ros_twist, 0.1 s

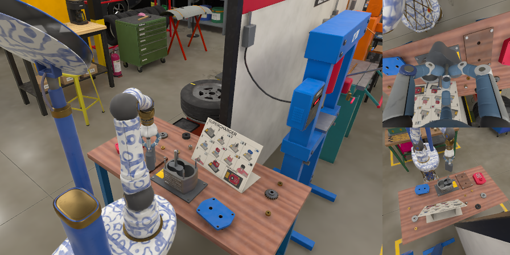R 347 236 280, 0 1 -100, 72 69 1, 10, tips 0 -13 132, 11 7 133, -12 6 133. Base. Camera -384 -585 1124, 66 51 -55, 61 -79 0

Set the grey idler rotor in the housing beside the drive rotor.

twist: {linear: {x: 0.103, y: -0.188, z: 0.049}, angular: {x: 0.00, y: 0.02, z: -0.70}}
gripper: {position: 0.000}
thumb: {thumb_x: 0.000, thumb_y: 0.000, thumb_z: 0.000}
index: {index_x: 0.000, index_y: 0.000, index_z: 0.000}
middle: {middle_x: 0.000, middle_y: 0.000, middle_z: 0.000}
cmd_vel: {linear: {x: 0.000, y: 0.000}, angular: {z: 0.00}}
